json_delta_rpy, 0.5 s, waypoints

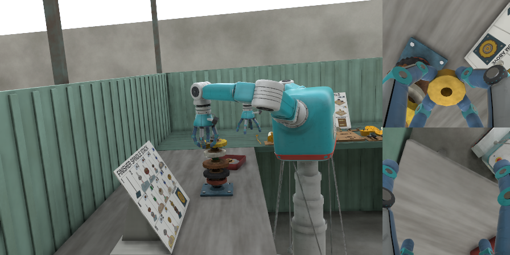R 394 -351 915, 1 0 -100, 1 100 0, 126, tips 0 -73 123, 73 0 123, 0 72 123, -72 0 123. L 329 482 1021, 0 0 -100, -12 99 0, 33, tips 0 23 122, 23 0 122, 0 -23 122, -24 0 122. Base. Camera -199 1695 1324, 43 -89 -17, -90 -42 -7

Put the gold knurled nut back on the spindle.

{"right": {"position": {"x": -0.2, "y": -0.1, "z": 0.0}, "thumb": {"thumb_x": 0.0, "thumb_y": 0.1, "thumb_z": 0.0}, "index": {"index_x": -0.6, "index_y": 0.0, "index_z": 0.1}, "middle": {"middle_x": 0.0, "middle_y": -0.1, "middle_z": 0.1}, "ring": {"ring_x": 0.1, "ring_y": 0.0, "ring_z": 0.1}}, "left": {"position": {"x": 8.4, "y": -74.8, "z": 119.1}, "rotation": {"roll": 0.2, "pitch": 0.2, "yaw": 14.3}, "grip": 0.14, "thumb": {"thumb_x": 0.0, "thumb_y": -24.9, "thumb_z": -14.0}, "index": {"index_x": -33.8, "index_y": 0.0, "index_z": -22.9}, "middle": {"middle_x": 0.0, "middle_y": 34.9, "middle_z": -23.0}, "ring": {"ring_x": 33.8, "ring_y": 0.0, "ring_z": -22.7}}, "base": {"forward": -0.1, "left": 0.0, "turn_left": 0.0}}
